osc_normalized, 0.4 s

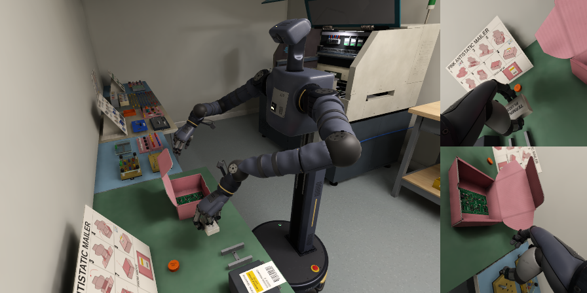R 562 -184 1034, 24 -29 -93, 77 64 0, 50, tips 15 14 124, 23 79 125, 7 79 125, -10 40 66, -21 39 60. L 579 318 988, 5 1 -100, -99 -10 -5, 39, tips 15 -19 124, 23 -73 125, 7 -73 125, -10 -41 57, -22 -41 51. Base. Camera 730 948 1613, -28 -85 -45, -94 34 -5

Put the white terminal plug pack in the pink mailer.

[0.000, 0.000, 0.000, 0.000, 0.000, 0.000, -0.03, 0.000, 0.000, 0.000, 0.000, 0.000, 0.000, 0.000, 0.000, 0.000, 0.000, 0.000, 0.000, 0.000, 0.000, 0.000, -0.081, -0.576, 0.050, -0.009, -0.001, -0.072, 0.48, 0.000, 0.000, 0.000, 0.000, 0.000, 0.000, 0.000, 0.000, 0.000, 0.000, 0.000, 0.000, 0.000, 0.000, 0.000, 0.000, 0.000, 0.000]
